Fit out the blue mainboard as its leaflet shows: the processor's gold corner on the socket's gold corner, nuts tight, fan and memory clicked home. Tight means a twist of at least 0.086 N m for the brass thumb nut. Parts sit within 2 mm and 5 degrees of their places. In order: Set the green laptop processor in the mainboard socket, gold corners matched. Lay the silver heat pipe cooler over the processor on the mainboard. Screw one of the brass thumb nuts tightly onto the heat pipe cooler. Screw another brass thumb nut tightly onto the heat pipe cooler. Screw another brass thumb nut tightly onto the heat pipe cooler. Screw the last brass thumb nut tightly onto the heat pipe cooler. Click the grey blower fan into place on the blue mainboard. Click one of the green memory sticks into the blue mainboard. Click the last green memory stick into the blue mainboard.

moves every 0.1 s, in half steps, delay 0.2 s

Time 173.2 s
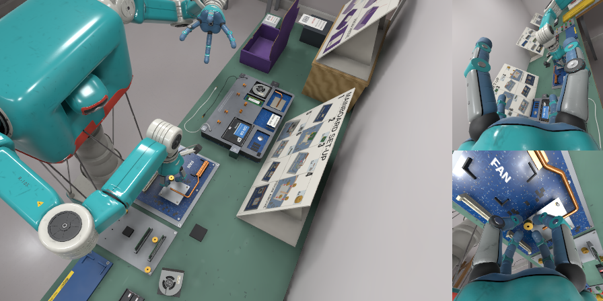C556 R473703368500600501476500403026t500480624i520500623m500520623r480500623e434648305 L499634440493507400400496507126t500573623i573500623m500427623r427500623e470678537

R500498500500384500500
R499498501501384499500
R499496501503384500500
R499496499500384500500
R500498500500382500500
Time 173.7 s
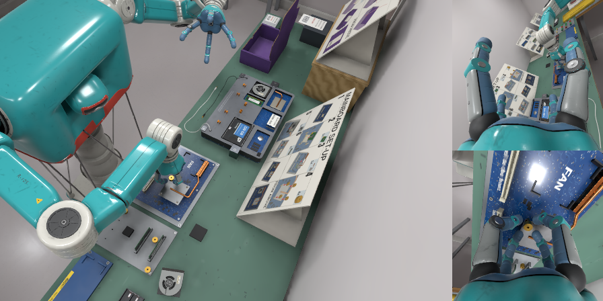C556 R473703368500600501575500434026t500480624i520500623m500520623r480500623e435645305 L499634440493507400400496507126t500573623i573500623m500427623r427500623e470678537

R499498501500382500500
R499500501500384500500
R499502499500384500500
R500506500500392500500t500505500i495500500m500496500r505500500
R499504501500434500500t500506500m500495500r506500500
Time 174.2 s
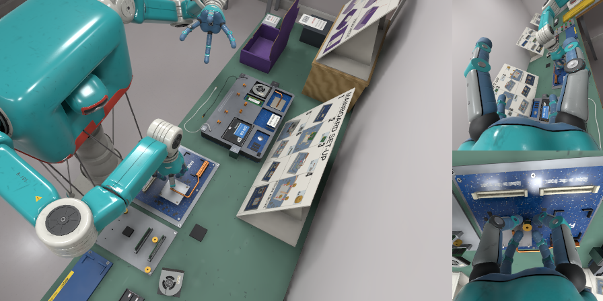C556 R473704368500600500593500537026t500480624i520500623m500520623r480500623e435643306 L499634440493507400400496507126t500573623i573500623m500427623r427500623e470678537

R499500501500476500500t500506500i494500500m500495500
Rt500506500i494500500m500495500r506500500
Rt500506500i494500500m500495500r506500500
Rt500501499i494500499m500495500r501500499
Rt500503498i497500498m500498499r504500498
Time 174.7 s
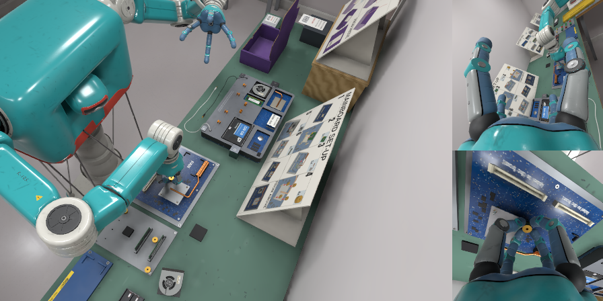C556 R473705368499600500570500571014t500487624i514500624m500514623r486500624e435643306 L499634440493507400400496507126t500573623i573500623m500427623r427500623e470678537

Rt500510495i488500494m500489494r514500493
Rt500517491i480500487m500480487r523500486
Rt500520488i474500483m500475483r528500482
Ri475500483
R499498501
R499500501500508500500r526500483
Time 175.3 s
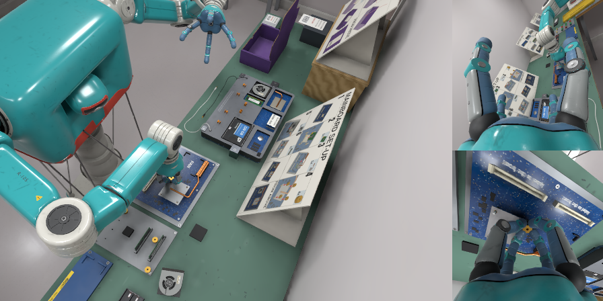C556 R473705368499600500571500571009t500489623i511500623m500512623r488500623e435643306 L499634440493507400400496507126t500573623i573500623m500427623r427500623e470678537

R499500501500548500500
R499498501500590500500
R499498501500612500500
R499500501500616500500
R499500501500616500500
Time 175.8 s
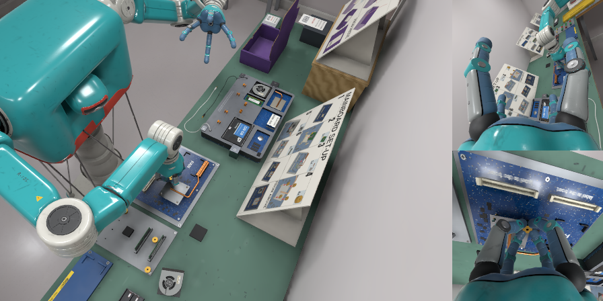C556 R473705368499600500591500542009t500489623i511500623m500512622r488500623e435644306 L499634440493507400400496507126t500573623i573500623m500427623r427500623e470678537

R497498500499616499500
R497498500499616499500
R497500500500616500500
R497500500500616500500
R497498500499616501500
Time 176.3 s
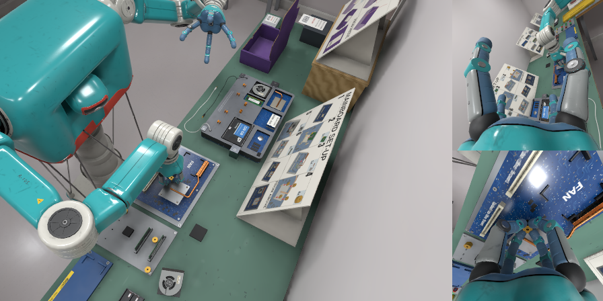C556 R473705368500600500579500438009t500489623i511500623m500512622r488500623e435646306 L499634440493507400400496507126t500573623i573500623m500427623r427500623e470678537

R497498500499616501500
R496500501500616500500
R496500501500616500500
R496500501500616500500
R496500501499616501500
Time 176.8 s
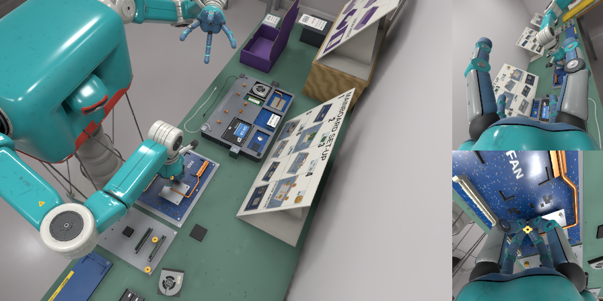C556 R473705368500600501481500402009t500489623i511500623m500512622r489500623e434649306 L499634440493507400400496507126t500573623i573500623m500427623r427500623e470678537

R496500501499614501500
R496500501500616500500
R496500501500616500500
R494500503499616501500
R494500503499616501500
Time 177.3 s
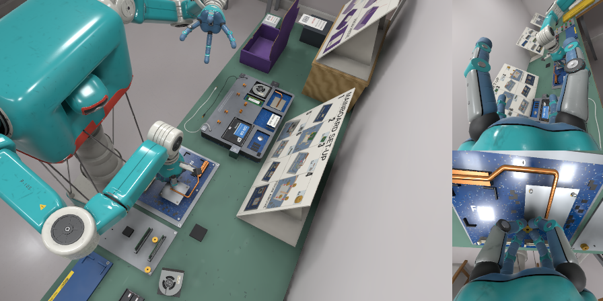C556 R473705368500600501404500472009t500489623i511500623m500512622r489500623e434653306 L499634440493507400400496507126t500573623i573500623m500427623r427500623e470678537

R496500501499616501500
R496500501499616501500e497526506
R496500501499616501500
R496500501500616500500
R496500501500616500500
